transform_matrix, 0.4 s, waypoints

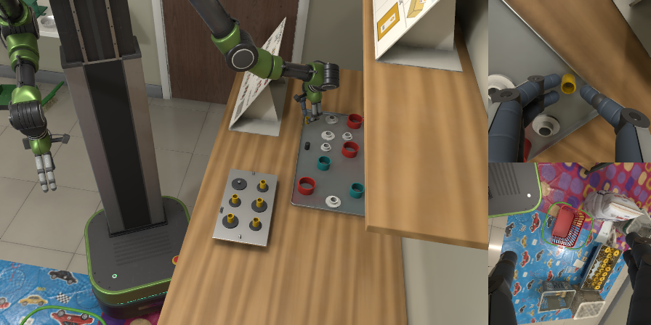R 173 -220 934, 34 0 -94, 94 0 34, 126, tips 0 -75 146, 12 74 147, -12 74 147. L 46 709 860, 0 0 -100, -98 -21 0, 24, tips 0 21 145, 12 -19 147, -12 -19 147. Base. Camera 1271 18 2012, -66 23 -72, 31 95 3
right matrix: 0.000 0.939 0.343 0.173 1.000 0.001 -0.001 -0.220 -0.001 0.343 -0.939 0.934; gripper: 0.126; thumb: 0.000 -0.075 0.146; index: 0.012 0.074 0.147; middle: -0.012 0.074 0.147
left matrix: 0.207 -0.978 0.003 0.046 -0.978 -0.207 0.001 0.709 0.000 -0.003 -1.000 0.860; gripper: 0.024; thumb: 0.000 0.021 0.145; index: 0.012 -0.019 0.147; middle: -0.012 -0.019 0.147
base: 0.000 0.000 0.000

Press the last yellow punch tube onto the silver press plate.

right matrix: 0.000 0.939 0.343 0.173 1.000 0.001 -0.002 -0.220 -0.002 0.343 -0.939 0.934
left matrix: 0.207 -0.978 0.003 0.045 -0.978 -0.207 0.001 0.708 0.000 -0.003 -1.000 0.851; gripper: 0.013; thumb: 0.000 0.016 0.145; index: 0.012 -0.013 0.147; middle: -0.012 -0.014 0.147
